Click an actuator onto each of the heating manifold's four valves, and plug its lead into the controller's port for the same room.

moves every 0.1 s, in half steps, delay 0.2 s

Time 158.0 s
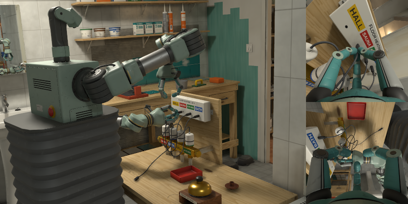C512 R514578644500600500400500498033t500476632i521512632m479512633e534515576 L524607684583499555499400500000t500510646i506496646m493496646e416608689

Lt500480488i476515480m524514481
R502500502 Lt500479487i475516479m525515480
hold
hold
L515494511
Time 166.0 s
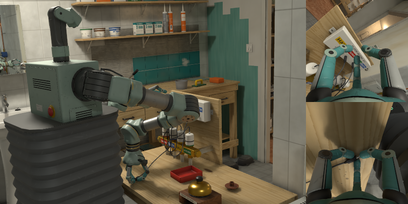C512 R472665616500600500400500490015t500484632i513508632m487508632e530579588 L511585691591500542500400500026t500521647i518489647m482489647e402595707

Rt500503497i496497496m505497496
Rt500505497i494497496m506496496
R498498498t500504498
R498492498t500504498
R498484498t500503499i496498498m504497498
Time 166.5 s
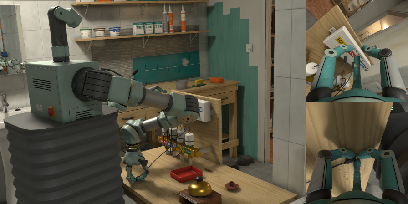C512 R472666616500600500400500490012t500485631i511506631m489507631e530579588 L511585691591500542500400500026t500521647i518489647m482489647e402595707

R500472498i498499499m503498498
R500456500
R500426500500494500500
R502394502500484500500i497498499e519414518
R509366507500464498500
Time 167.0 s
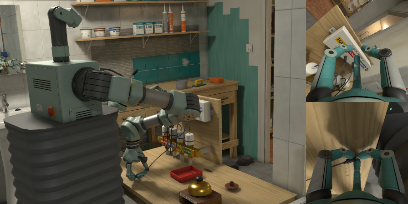C512 R472661616500600500400500490012t500485632i511507631m488507632e531577588 L511585691591500542500400500026t500521647i518489647m482489647e402595707

R517348511500446496500
R529342518498428496500i496497497m504497497
R538340523498416496500t500504498i495497497m505496497e509318489
R544342528498406496500m505496496
R548344530498402496500
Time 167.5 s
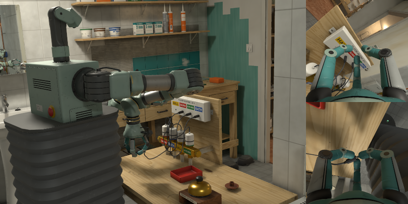C512 R476632618502600500409502458012t500485632i511506631m488507632e534553592 L511585691591500542500400500026t500521647i518489647m482489647e402595707

R551350536496398496500
R557358543497398494500
R566374556497398494500t500504497e470380455
R575392567495400494500e468406469
R587418584494400496500e473440492
